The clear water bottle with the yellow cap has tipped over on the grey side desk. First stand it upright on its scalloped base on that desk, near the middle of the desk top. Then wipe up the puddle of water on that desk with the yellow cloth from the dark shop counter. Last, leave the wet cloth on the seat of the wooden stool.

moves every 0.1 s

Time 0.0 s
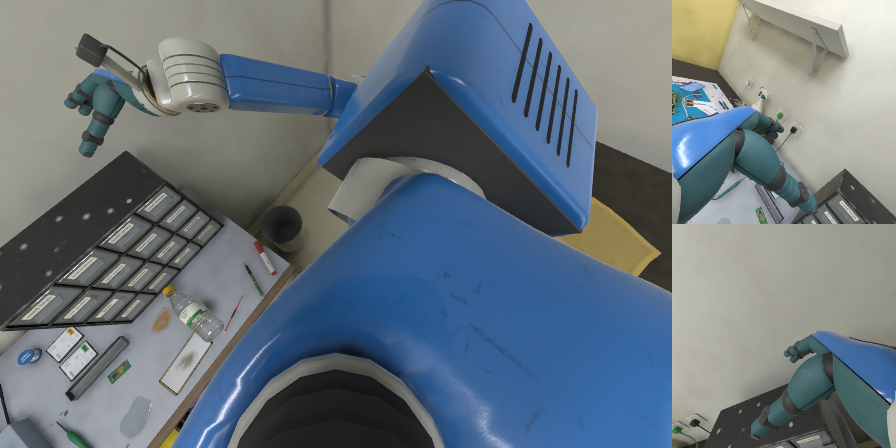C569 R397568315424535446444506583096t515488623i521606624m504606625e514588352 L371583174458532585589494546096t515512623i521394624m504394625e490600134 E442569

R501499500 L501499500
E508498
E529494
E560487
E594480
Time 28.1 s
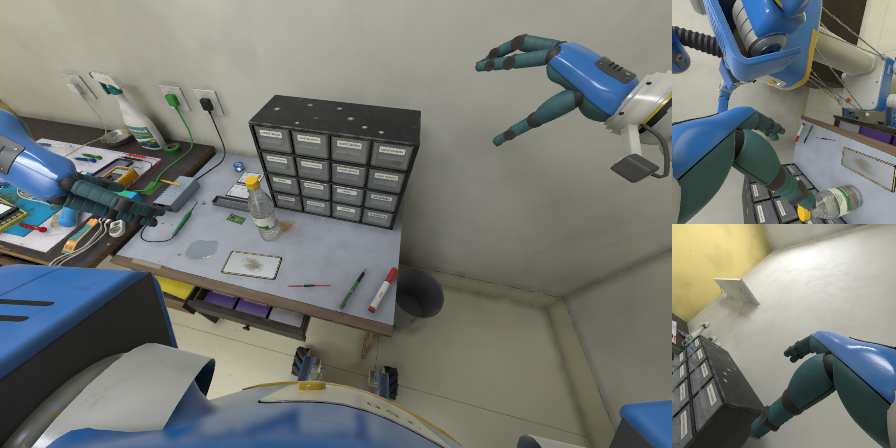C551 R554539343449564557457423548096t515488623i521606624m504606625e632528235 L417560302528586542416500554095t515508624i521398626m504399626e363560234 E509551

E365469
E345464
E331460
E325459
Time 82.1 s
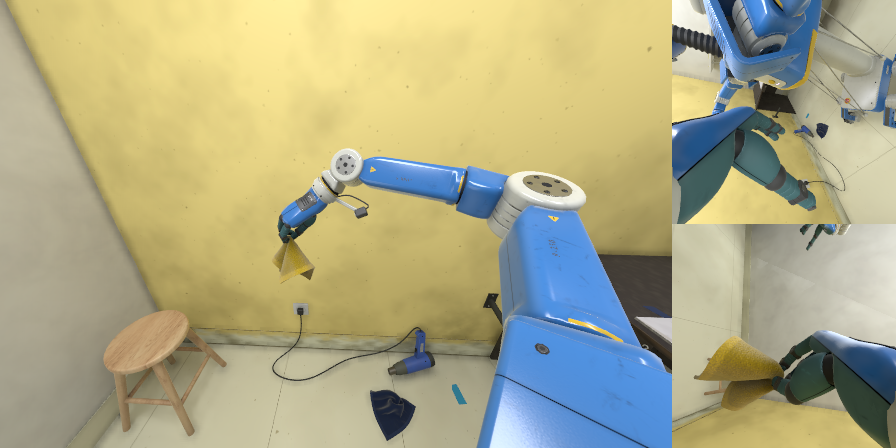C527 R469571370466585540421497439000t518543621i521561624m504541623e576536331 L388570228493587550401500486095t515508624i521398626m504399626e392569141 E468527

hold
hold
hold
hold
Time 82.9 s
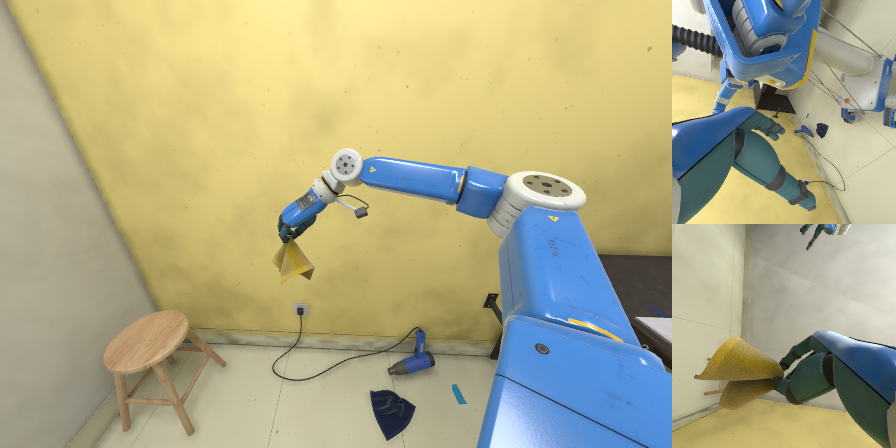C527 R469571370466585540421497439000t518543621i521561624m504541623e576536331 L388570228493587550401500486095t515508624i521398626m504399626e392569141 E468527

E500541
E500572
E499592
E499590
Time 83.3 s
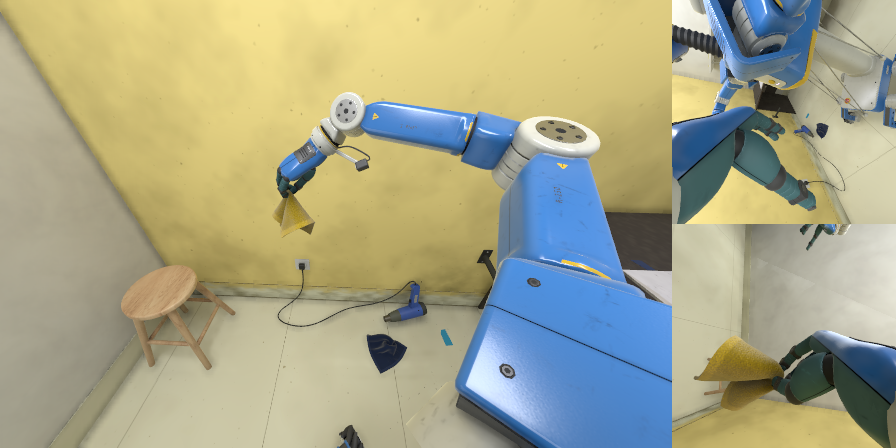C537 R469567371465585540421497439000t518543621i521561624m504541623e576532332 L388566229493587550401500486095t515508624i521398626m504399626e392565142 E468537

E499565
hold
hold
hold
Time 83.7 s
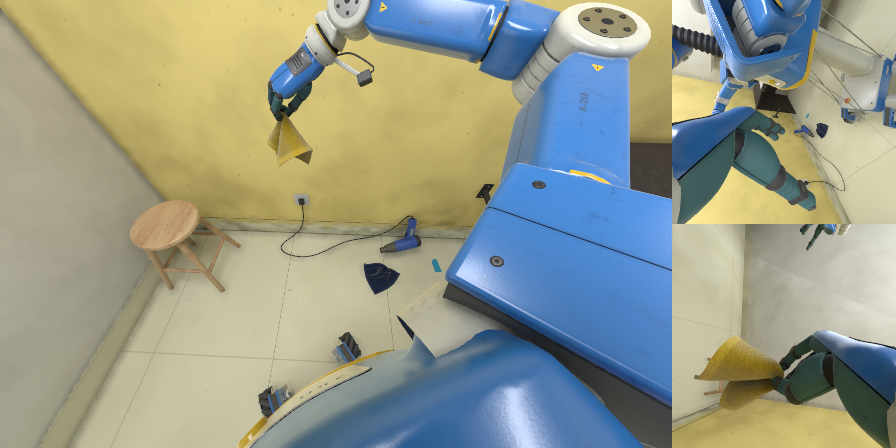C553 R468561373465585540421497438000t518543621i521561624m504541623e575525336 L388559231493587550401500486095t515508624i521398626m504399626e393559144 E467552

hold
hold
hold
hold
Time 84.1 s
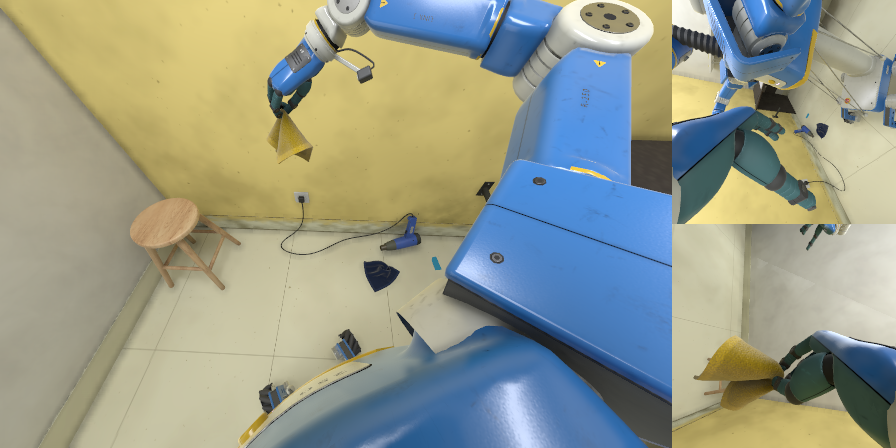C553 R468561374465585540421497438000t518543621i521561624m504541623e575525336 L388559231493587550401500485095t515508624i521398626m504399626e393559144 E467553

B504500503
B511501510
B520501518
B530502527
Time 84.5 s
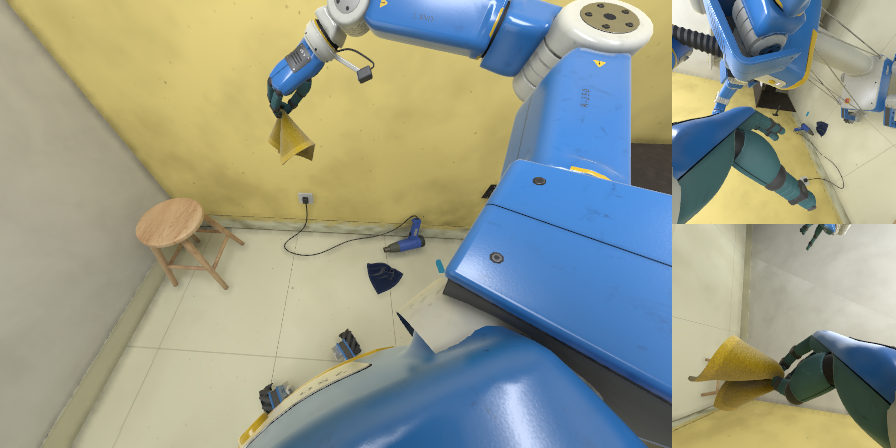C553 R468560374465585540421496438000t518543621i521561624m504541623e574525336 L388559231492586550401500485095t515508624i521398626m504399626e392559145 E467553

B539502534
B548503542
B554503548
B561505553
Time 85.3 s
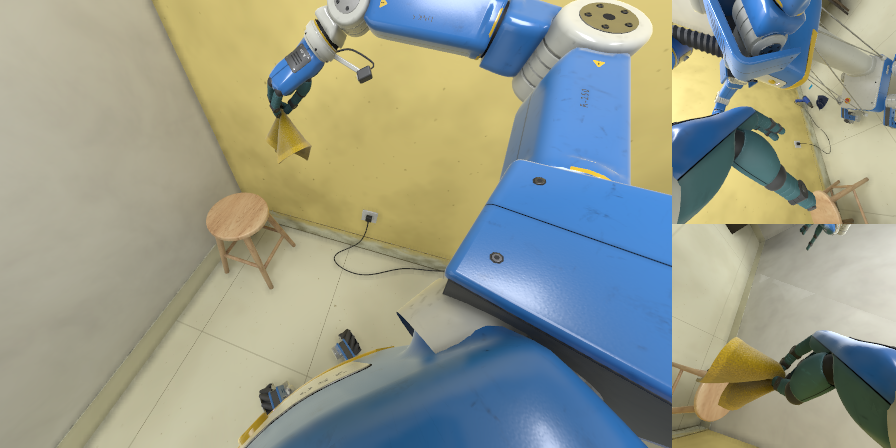C553 R468561374465585540421496438000t518543621i521561624m504541623e574525335 L388559231492587550401500485095t515508624i521398626m504399626e392559144 E467553

B574506566
B572506564
B570506562
B567506558
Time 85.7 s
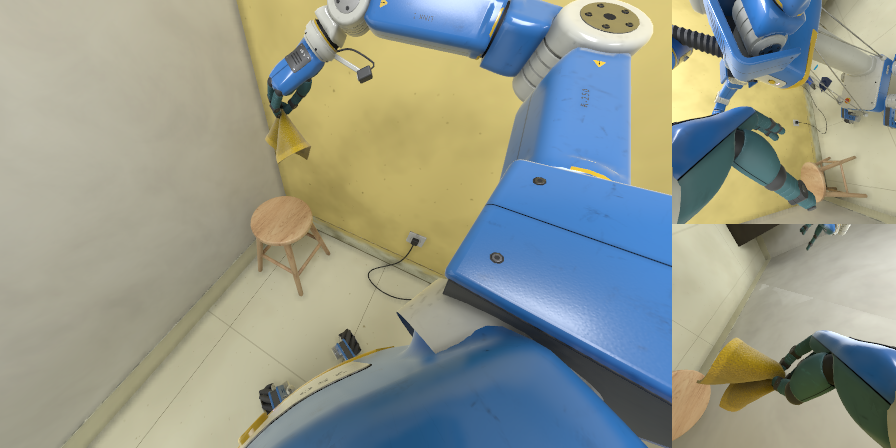C553 R468561373465585539421496438000t518543621i521561624m504541623e575525335 L388559231492587549401500485095t515508624i521398626m504399626e392559144 E467553

B562505554
B556504550
B548503543
B539502535
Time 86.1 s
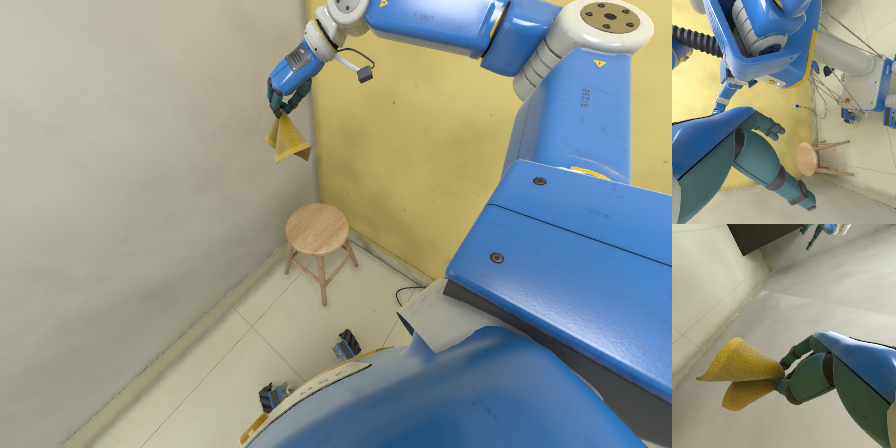C553 R468561373465585539421497438000t518543621i521561624m504541623e573525337 L389559231493587549401500485095t515508624i521398626m504399626e393559144 E467553

B531502528
B522501520
B513501511
hold
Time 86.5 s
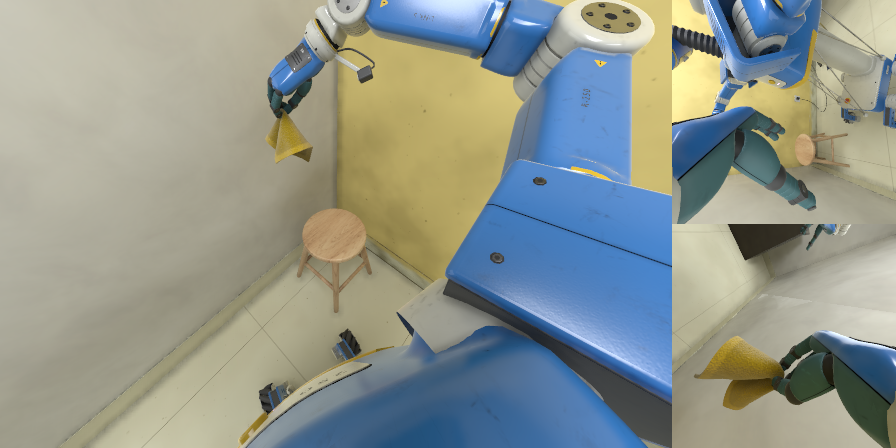C553 R468561373466585540421497438000t518543621i521561624m504541623e576525335 L389559231493587549401500486095t515508624i521398626m504399626e393559144 E467553

hold
hold
hold
hold
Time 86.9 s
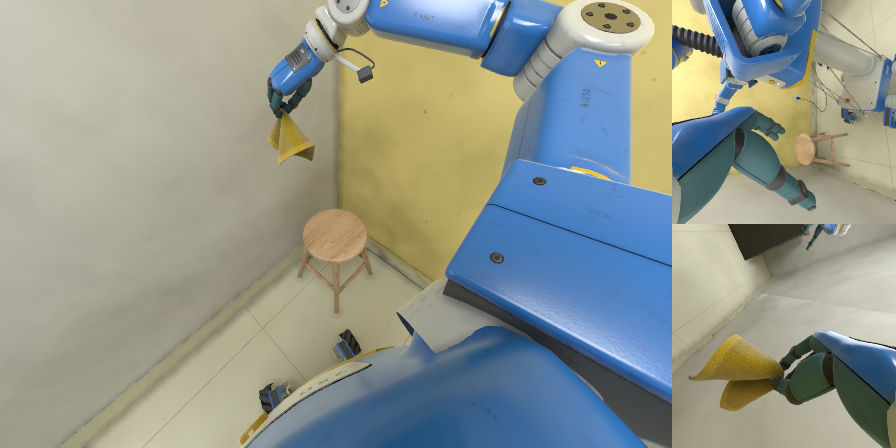C553 R468560374465585540421497438000t518543621i521561624m504541623e575525336 L388559231493586550401500485095t515508624i521398626m504399626e393559144 E467553

hold
hold
hold
hold
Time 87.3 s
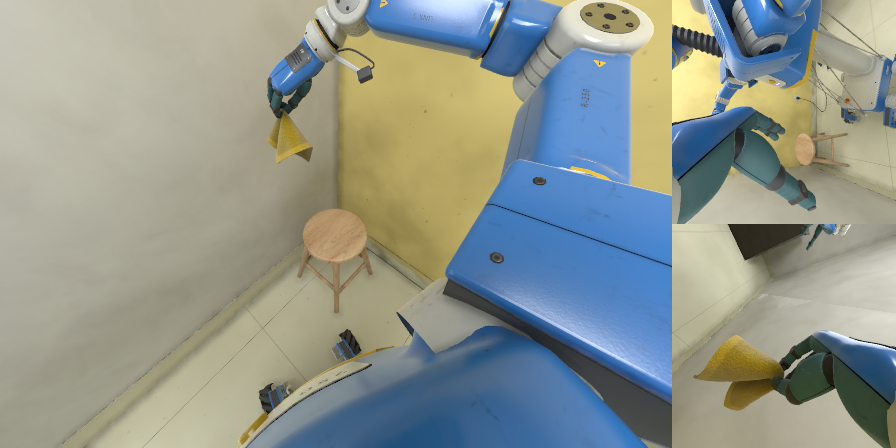C553 R468561374465585540421497438000t518543621i521561624m504541623e575525336 L388559231493587550401500485095t515508624i521398626m504399626e393559144 E467553

hold
hold
hold
hold
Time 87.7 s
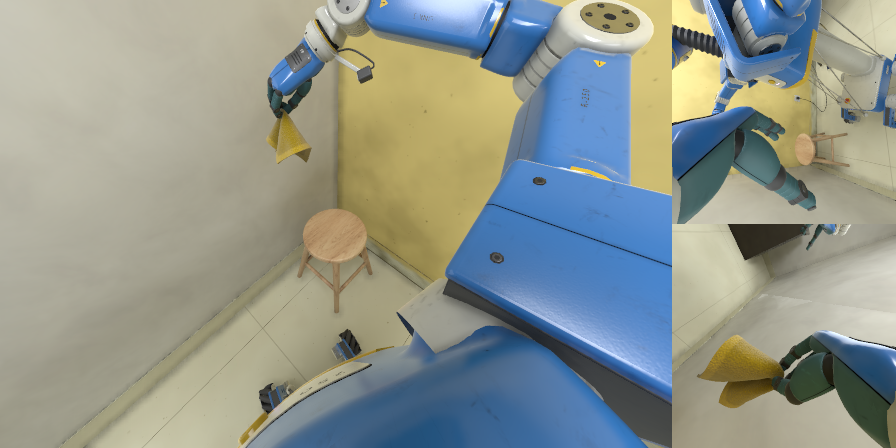C553 R468561374465585540421497438000t518543621i521561624m504541623e575525336 L388559231493587550401500485095t515508624i521398626m504399626e393558144 E467553

hold
hold
hold
hold
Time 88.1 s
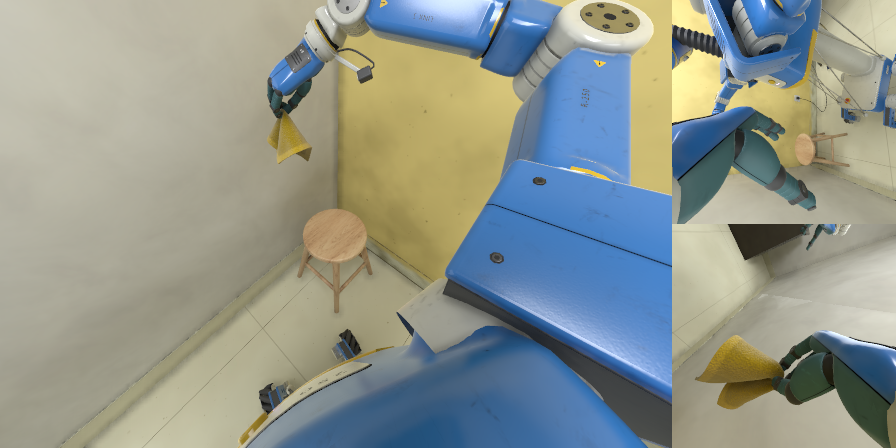C553 R468561374465585540421497438000t518543621i521561624m504541623e575525336 L388559231493587550401500485095t515508624i521398626m504399626e393559144 E467553

hold
hold
hold
hold
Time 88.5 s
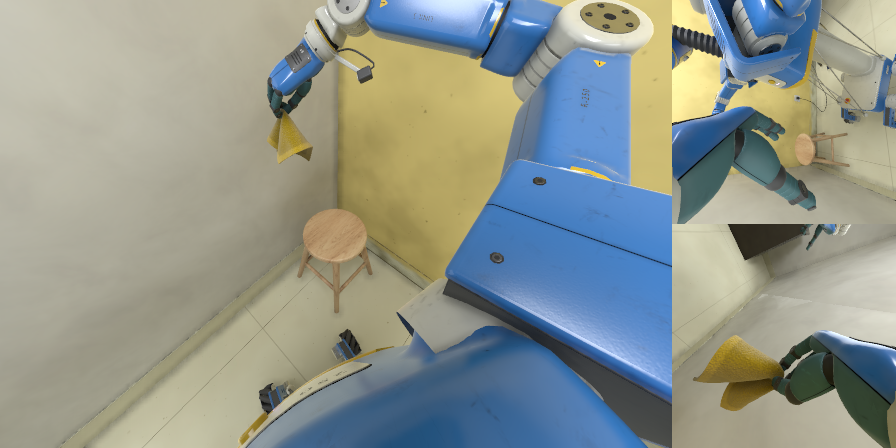C553 R468561374465585540421497438000t518543621i521561624m504541623e575525336 L388559231493587550401500485095t515508624i521398626m504399626e393559144 E467553

hold
hold
hold
hold
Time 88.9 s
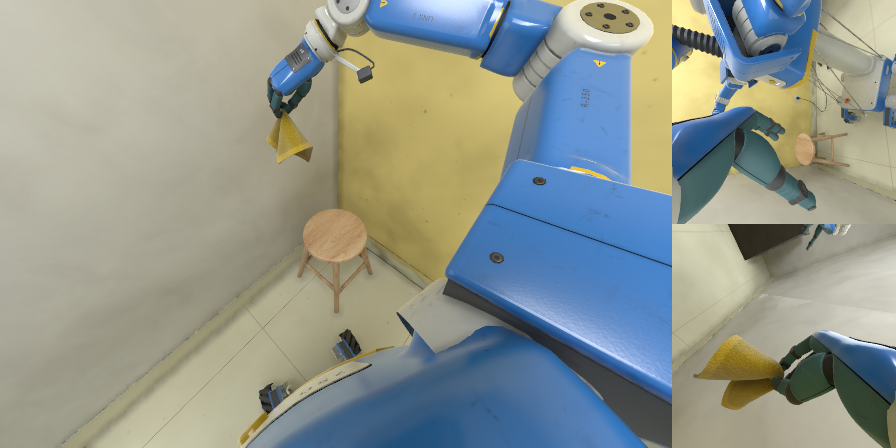C553 R468561374465585540421497438000t518543621i521561624m504541623e575525336 L388559231493587550401500485095t515508624i521398626m504399626e393559144 E467553

hold
hold
hold
hold
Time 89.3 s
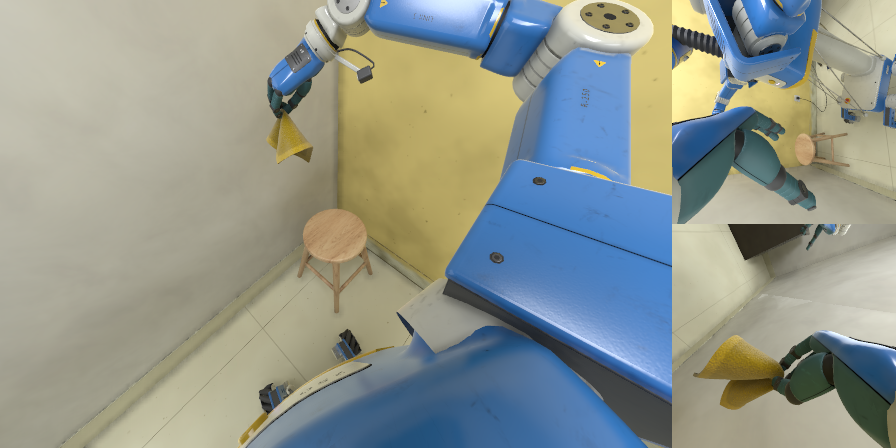C553 R468561374465585540421497438000t518543621i521561624m504541623e575525336 L388559231493587550401500485095t515508624i521398626m504399626e393559144 E467553

hold
hold
hold
hold
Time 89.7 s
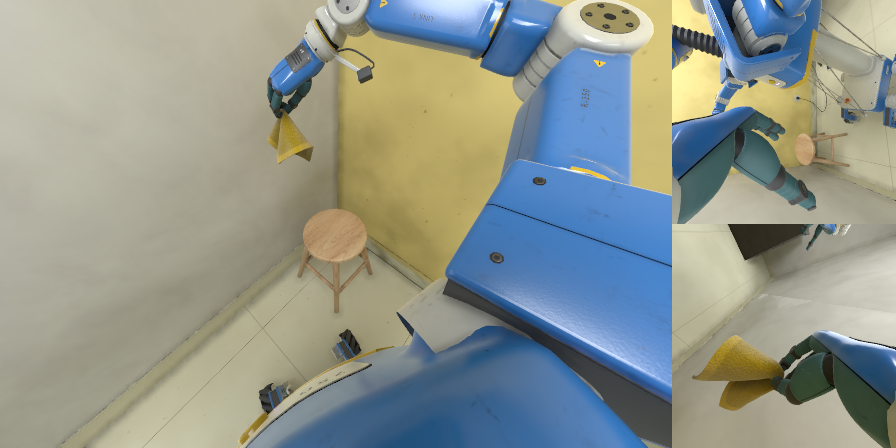C553 R468561374465585540421497438000t518543621i521561624m504541623e575525336 L388559231493587550401500485095t515508624i521398626m504399626e393559144 E467553

hold
hold
hold
hold
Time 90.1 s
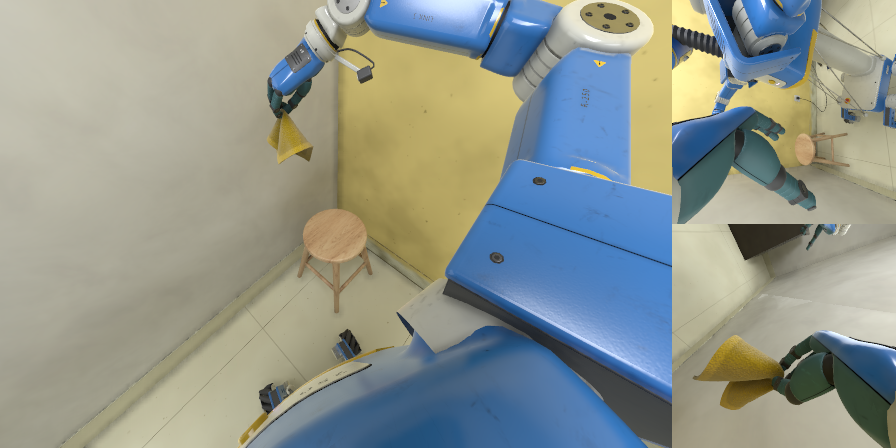C553 R468561374465585540421497438000t518543621i521561624m504541623e575525336 L388559231493587550401500485095t515508624i521398626m504399626e393559144 E467553

hold
hold
hold
hold
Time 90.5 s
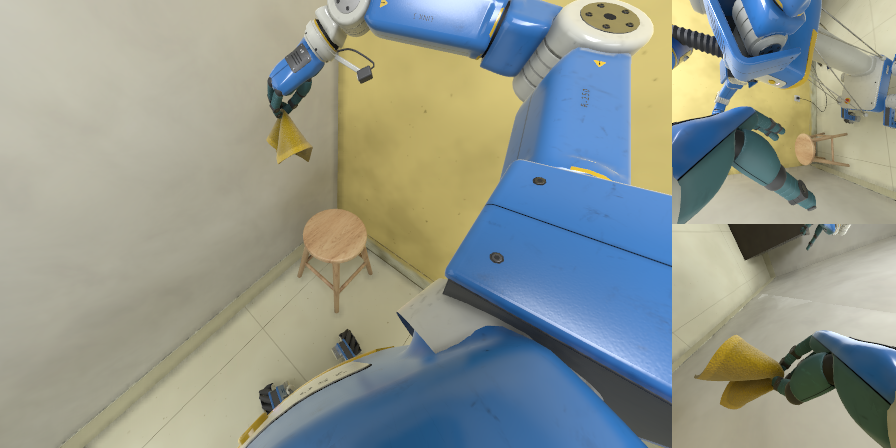C553 R468561374465585540421497438000t518543621i521561624m504541623e575525336 L388559231493587550401500485095t515508624i521398626m504399626e393559144 E467553

hold
hold
hold
hold
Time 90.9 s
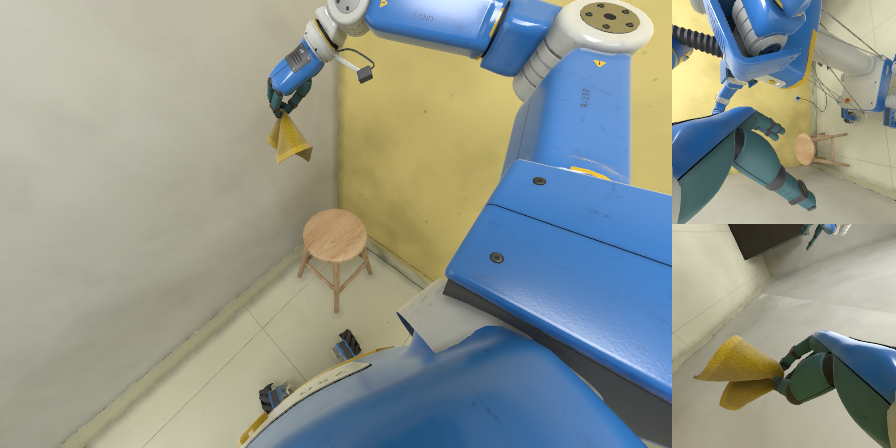C553 R468561374465585540421497438000t518543621i521561624m504541623e575525336 L388559231493587550401500485095t515508624i521398626m504399626e393559144 E467553

hold
hold
R503506501500501500500
R505515502500502500500
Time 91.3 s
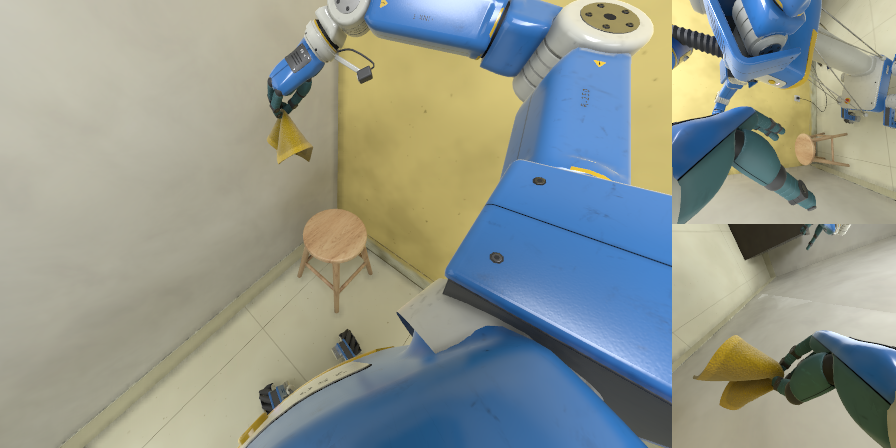C553 R468561374465585540421497438000t518543621i521561624m504541623e575525336 L388559231493587550401500485095t515508624i521398626m504399626e393559144 E467553

R510530504500504500500
R513541506500506500500
R515548507500507500500
R515551508501508501500
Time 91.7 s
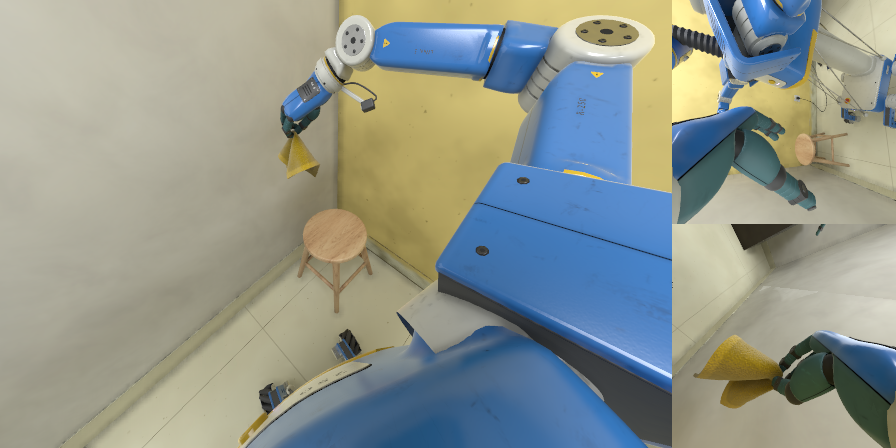C553 R473577376469585542417497445000t518543621i521561624m504541623e579529335 L388559231493587550401500486095t515508624i521398626m504399626e393559144 E467553

R515552508501508501500
R516552507500507500500
R516552508500507500500
R515552508500508500500
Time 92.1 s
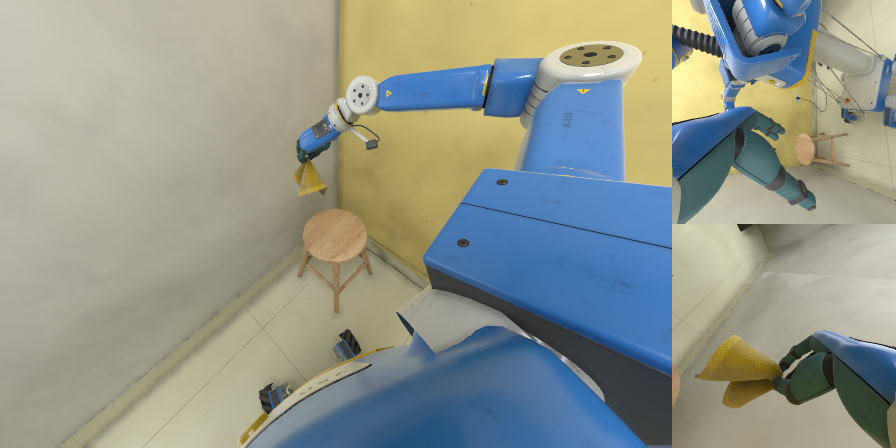C553 R479598380473585546411496454000t518543621i521561624m504541623e582535334 L388559231493587550401500485095t515508624i521398626m504399626e393559144 E467553

R515552508501508500500
R515552508501508500500
R515552508501507500500
R515552508500507500500
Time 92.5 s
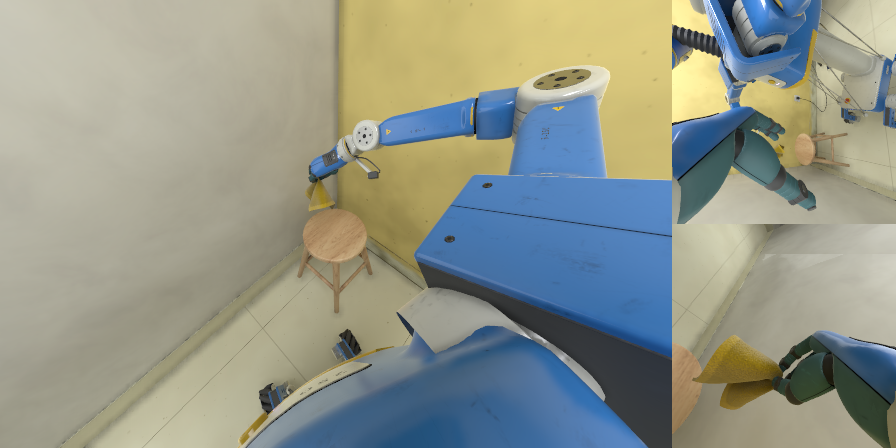C553 R484618383477584549407497463000t517543621i521561624m504541623e581543335 L388559231493587550401500485095t515508624i521398626m504399626e393559144 E467553

R515552507500508500500
R515551508500508500500
R515551508501508500500
R515551508501507500500
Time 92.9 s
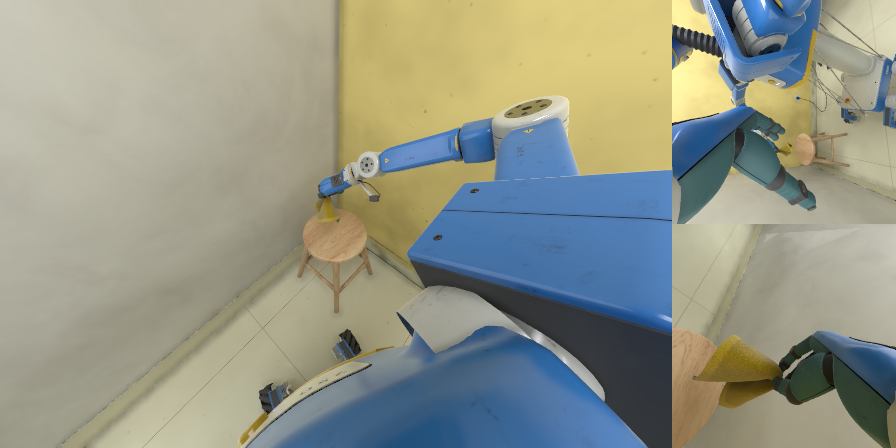C553 R491642387484584551403497474000t517543621i521560624m504541623e579554336 L388559231493587550401500485095t515508624i521398626m504399626e393559144 E467553

R515551508501507501500
R515552508500507501500
R512552506500506500500
R508551505501505500500
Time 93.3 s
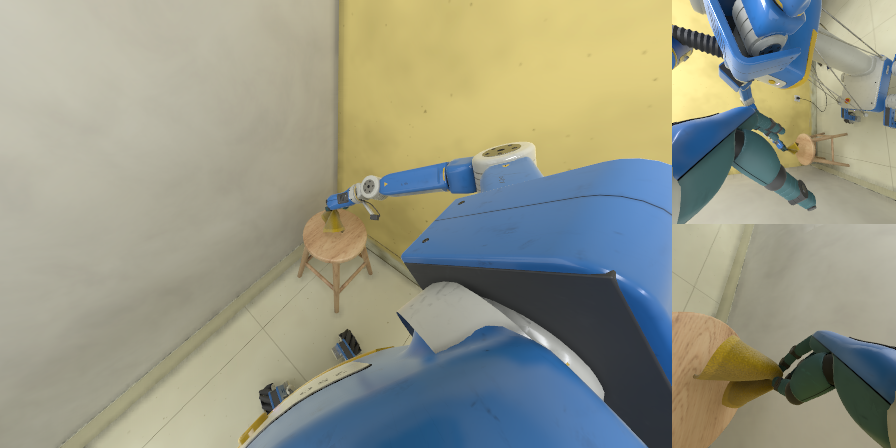C553 R496664391488584552401496483000t517543621i521560624m504541623e578573333 L388559231493587550401500486095t515508624i521398626m504399626e393559144 E467553

R505551502
R503551501
R502546500
R501541499
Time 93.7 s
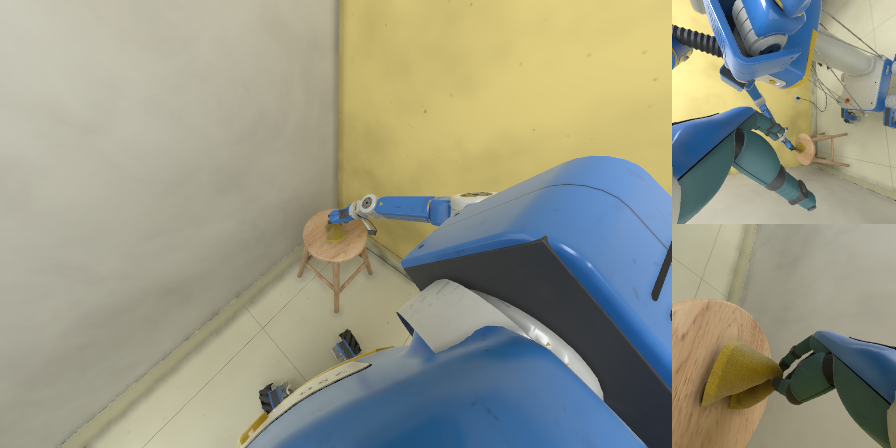C553 R497685392489584553401496485000t517543621i521560624m504541623e572595324 L388559231493587550401500485095t515508624i521398626m504399626e393558144 E467553

R500535499
R500529499500501499500
R500520500
R501513500m501500500
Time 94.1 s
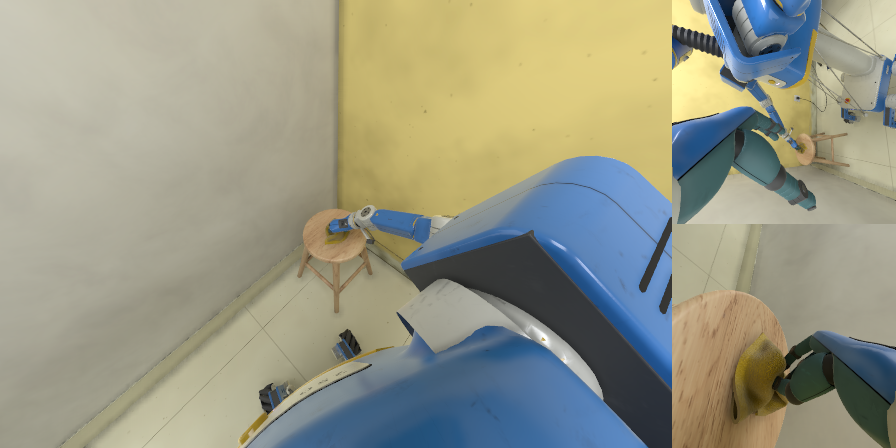C553 R498697391490584553401497486000t517543621i521560624m504541623e563606319 L388559231493587550401500485095t515508624i521398626m504399626e393558144 E467553

R500506499t499498500i499500499m500506501
Rt498487502i500506501m499520503
Rt498480504i500511502m499527503
Rt498480503i500511502m500521501
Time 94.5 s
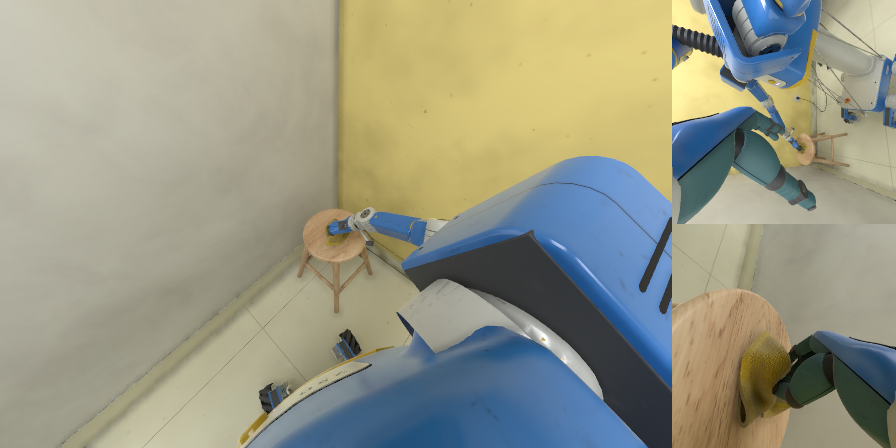C553 R497699391490584553401497486013t516533623i521566625m504557625e561607318 L388559231493587550401500485095t515508624i521398626m504399626e393558144 E467553

Rt500488502i500508501m501519500
Rt500495500m501514499
Rm500512500
R501498500t500498500m500510501
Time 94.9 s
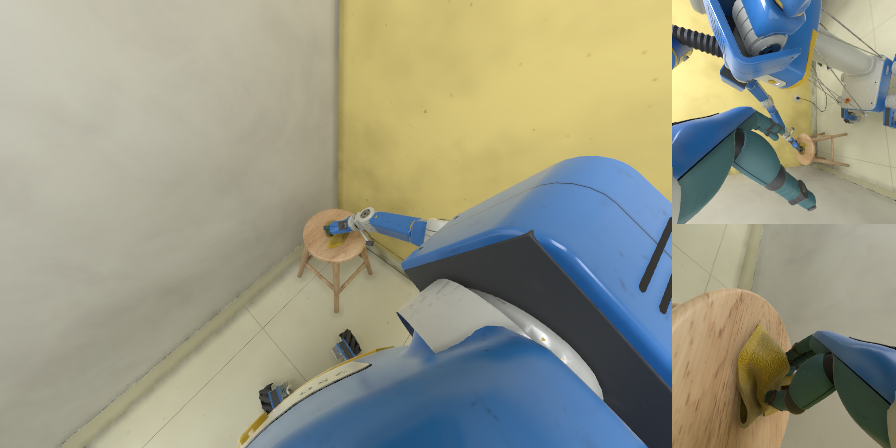C553 R497699391490584553401497486038t515522624i521576626m504574624e561607318 L388559231493587550401500485095t515508624i521398626m504399626e393558144 E467553

R501494500
R501487500t500495500i499501499m500507501
R501477500
R500467497t500494500i499504499m500506500
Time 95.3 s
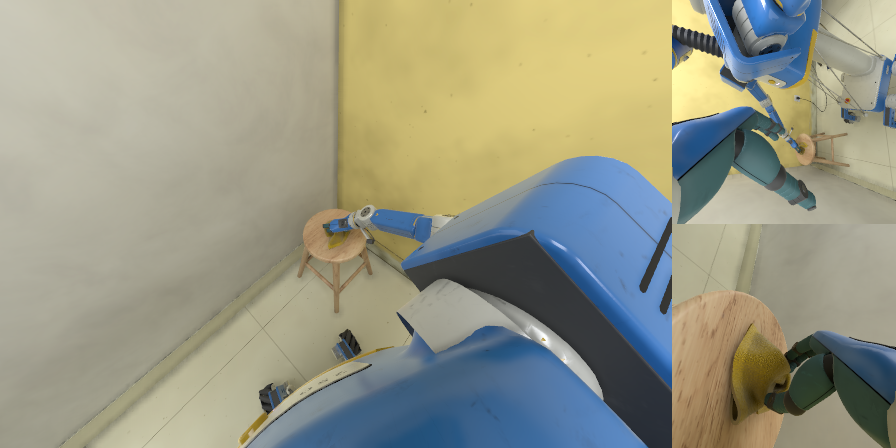C553 R498695391490584553401497486046t515519624i521577625m504582625e565604320 L388559231493587550401500486095t515508624i521398626m504399626e393558144 E467553

R500460491t500496500m500504500
R500457485t500495500i500506500m500505500
R500457477500499501500m500503500
R499456472t500495500i500506500m500503500
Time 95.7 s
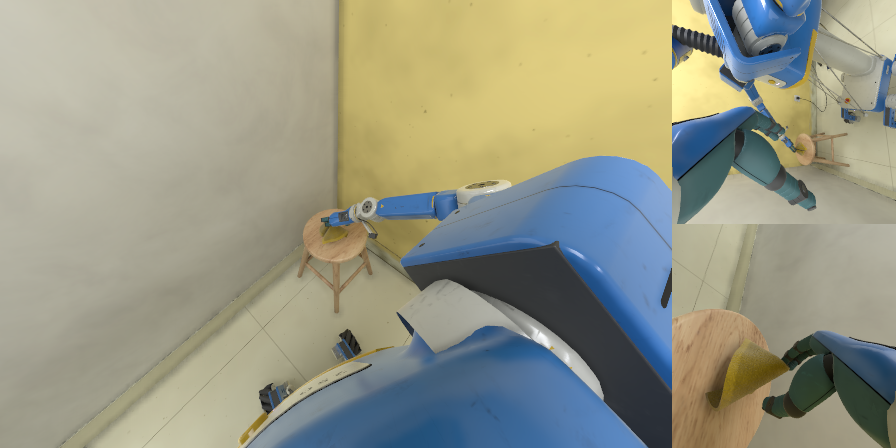C553 R498679386490584554401497486056t515513624i521582625m504587625e577585328 L388559231493587550401500486095t515508624i521398626m504399626e393558144 E467553

R500458470
R502462473t500497500i500505500
R503472479i500503500m500499501
R502481486i500501500m500498501
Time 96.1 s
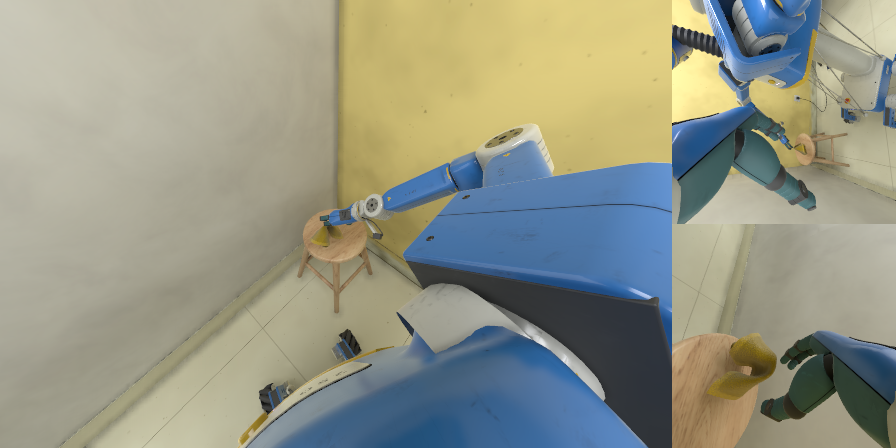C553 R498664376489584554401496486063t515510624i521588625m504588625e580563335 L388559231493587550401500485095t515508624i521398626m504399626e393558144 E467553

R501491493i500497500m500497500
Rm500497500
hold
R500499500500500500500
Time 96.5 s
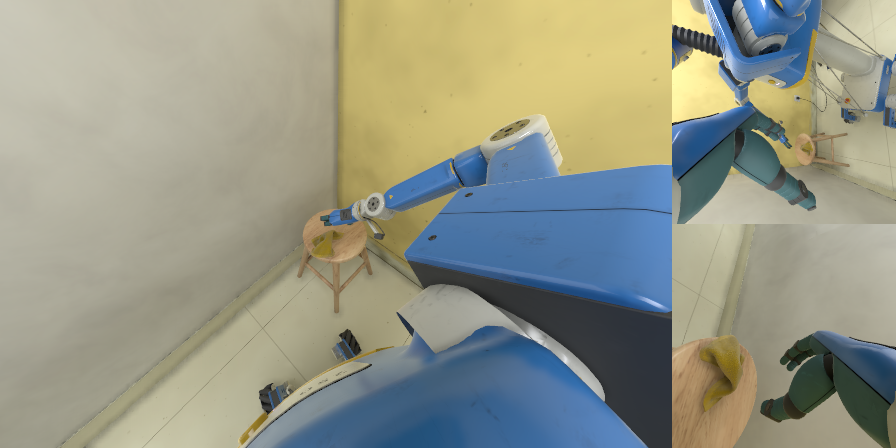C553 R498662374489584553401496486060t515510624i521585625m504585625e580560335 L388559231493587550401500485095t515508624i521398626m504399626e393558144 E467553

hold
hold
hold
hold
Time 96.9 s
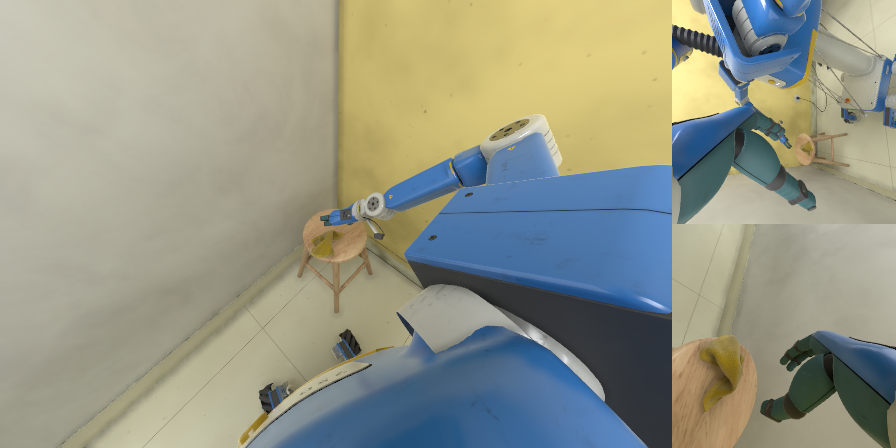C553 R498662374489584553401496486060t515510624i521585625m504585625e580560335 L388559231493587550401500485095t515508624i521398626m504399626e393558144 E467553

hold
hold
hold
hold
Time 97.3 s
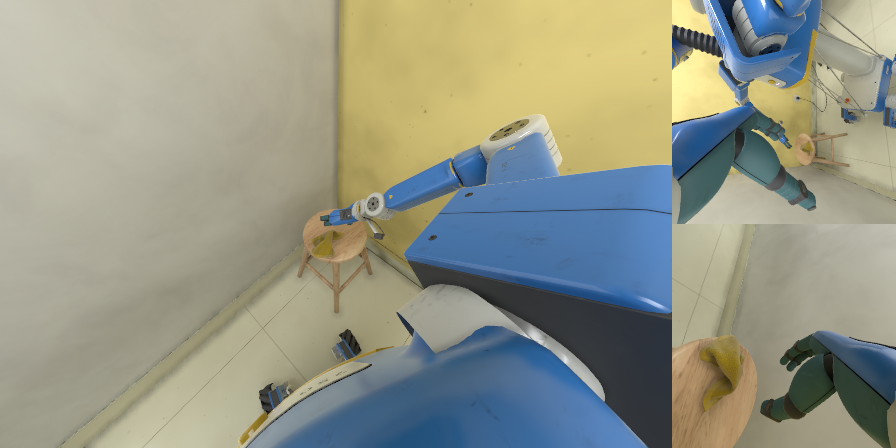C553 R498662374489584553401496486060t515510624i521585625m504585625e580560335 L388559231493587550401500486095t515508624i521398626m504399626e393558144 E467553

hold
hold
hold
hold
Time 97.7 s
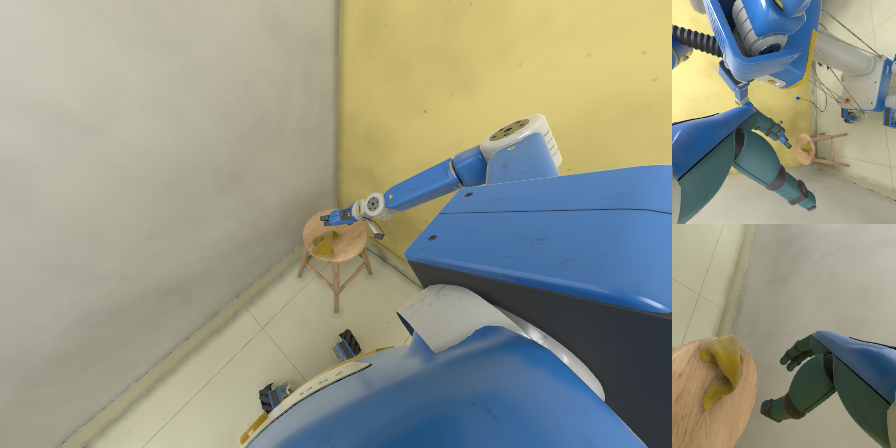C553 R498662374489584553401496486060t515510624i521585625m504585625e580560335 L388559231493587550401500485095t515508624i521398626m504399626e393558144 E467553

hold
hold
hold
hold
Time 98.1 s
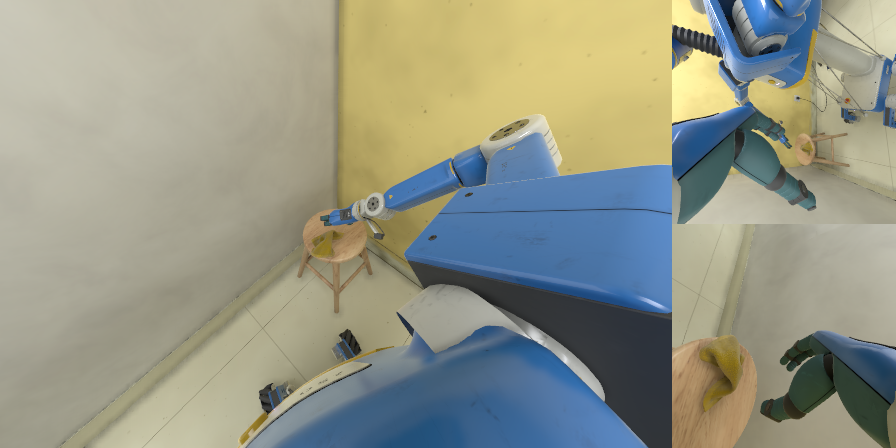C553 R498662374489584553401496486060t515510624i521585625m504585625e580560335 L388559231493587550401500485095t515508624i521398626m504399626e393558144 E467553

done
